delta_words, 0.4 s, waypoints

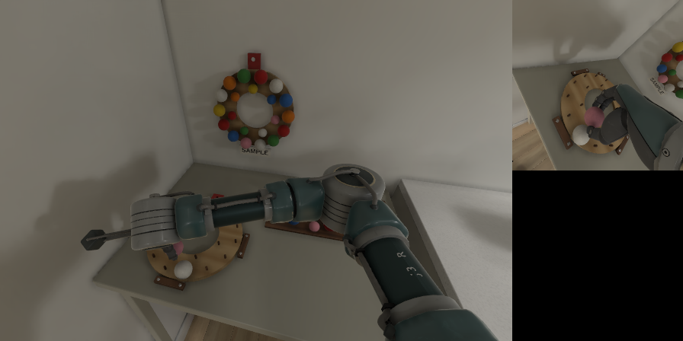R -200 461 326, 0 100 0, -29 0 96, 36, tips 15 21 124, 24 72 125, 6 71 125, -10 43 56, -22 42 51. Base. Head -7 36. Camera 557, 0 58 81, 100 0 0

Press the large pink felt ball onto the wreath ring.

R left 38 down 13 near 11 tipaway 0 close 15t500512498i498492499m500495499r500500500l500500500 B500500500
